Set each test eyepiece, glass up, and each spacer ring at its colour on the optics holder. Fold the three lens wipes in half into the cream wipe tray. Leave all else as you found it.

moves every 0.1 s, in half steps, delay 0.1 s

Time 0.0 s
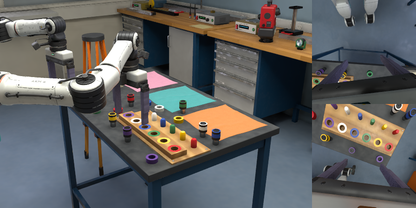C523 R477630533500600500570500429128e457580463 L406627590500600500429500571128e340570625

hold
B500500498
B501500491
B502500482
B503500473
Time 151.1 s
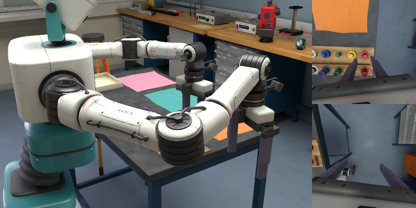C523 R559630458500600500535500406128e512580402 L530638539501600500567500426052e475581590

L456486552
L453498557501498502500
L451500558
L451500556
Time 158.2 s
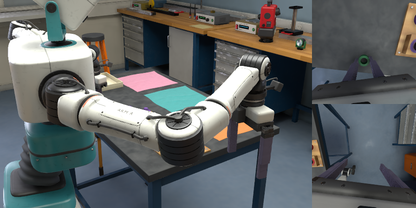C523 R559630458500600500535500406128e512580402 L431662621500600500574500432041e359572621

L500460500
L500446500
L500432500
L504424499
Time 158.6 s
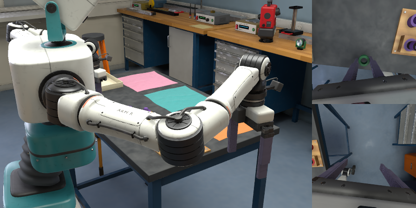C523 R559630458500600500535500406128e512580402 L431651621500600500574500432041e356572619

L517428493
L536440486
L555464480
L570488475
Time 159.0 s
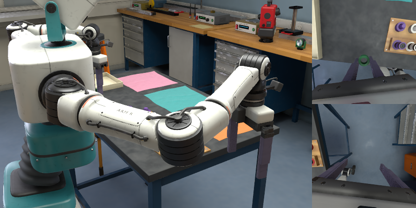C523 R559630458500600500535500406128e512580402 L435638620500600500574500432041e360574622

L575498472
L577500471
L577500473
L577500473
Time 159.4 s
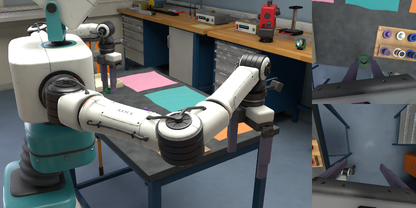C523 R559630458500600500535500406128e512580402 L453636613499600500574501432041e384579633

L575500472e590512517
L574500468e587510510
L572500462e587510503
L568502455e587510497
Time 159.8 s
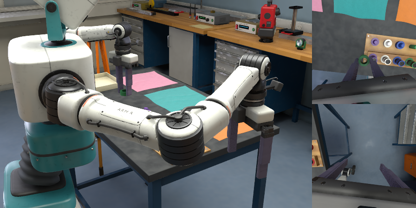C523 R559630458500600500535500406128e512580402 L469636607499600500574501432041e405582636

L562500451e584508492
L558500446e579504489
L558500444
L557498442
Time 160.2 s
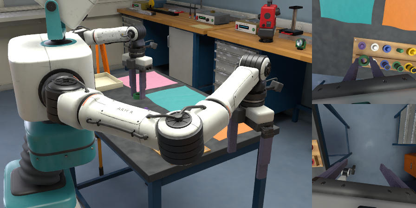C523 R559630458500600500535500406128e512580402 L483636596499600500574501432041e423583634

L555498442
L555500442
L557500442
L557500442
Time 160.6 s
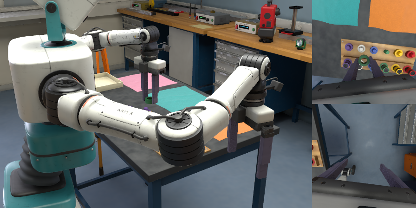C523 R559630458500600500535500406128e512580402 L494636585499600500574501432041e436583629

L558500444
L558502444
L554512445
L547526451
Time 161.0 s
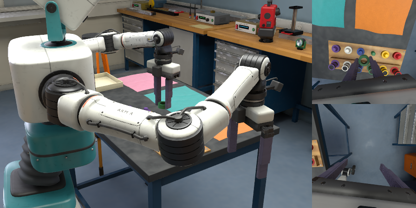C523 R559630458500600500535500406128e512580402 L509637570499600500574501432041e455584617

L530542469
L513550487
L503542497
L500530500
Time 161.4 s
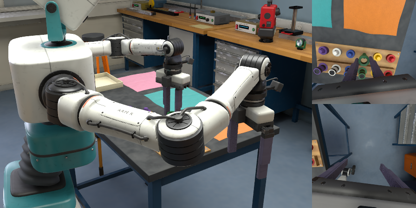C523 R559630458500600500535500406128e512580402 L514646565499600500574501432041e458588613

L500516500
hold
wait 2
L500502500
L500508500
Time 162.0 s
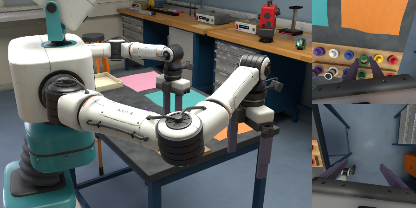C523 R559630458500600500535500406128e512580402 L514649565500600500574500432041e458589613

L500510500
L500510500
L499510498
L499510498
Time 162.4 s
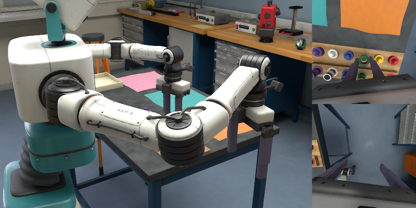C523 R559630458500600500535500406128e512580402 L514651565500600500574500432041e458590613

L500510500
L500510500
L500510500
L500510500
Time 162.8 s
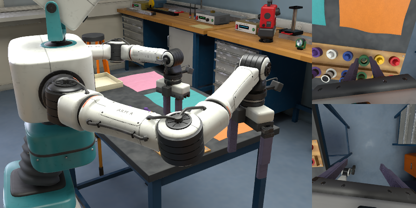C523 R559630458500600500535500406128e512580402 L514653565500600500574500432041e458591613

L500510500
L500510500
L500510500
L500508500
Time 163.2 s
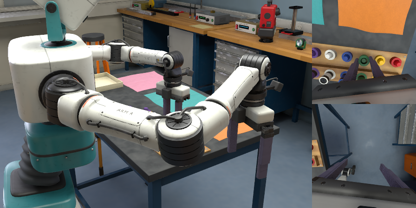C523 R559630458500600500535500406128e512580402 L514656565500600500574500432041e458593613

L500508500
L500510500
L498510501
L500510500
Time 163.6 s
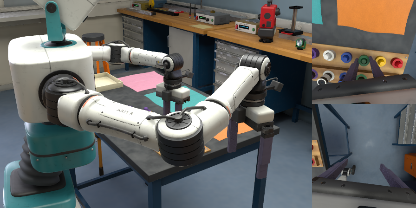C523 R559630458500600500535500406128e512580402 L514658565500600500574500432041e457593613

L500510500
L500510500
L500508500
L500508500
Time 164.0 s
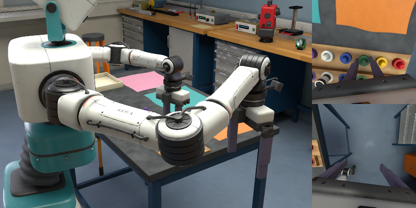C523 R559630458500600500535500406128e512580402 L514660565500600500574500432041e457594613

L500508500
L500500500
hold
hold
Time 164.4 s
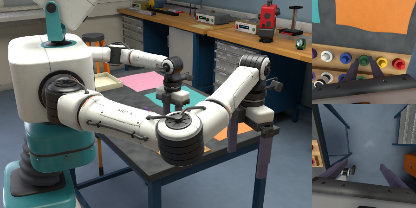C523 R559630458500600500535500406128e512580402 L514660565500600500574500432041e457594613

hold
hold
hold
L500500500500500500511
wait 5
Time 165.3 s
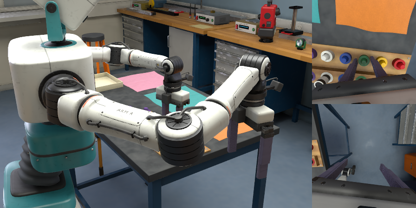C523 R559630458500600500535500406128e512580402 L514660565500600500574500432052e457594613

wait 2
L500498500
L500494500
L500488500
L500484500
L500482500
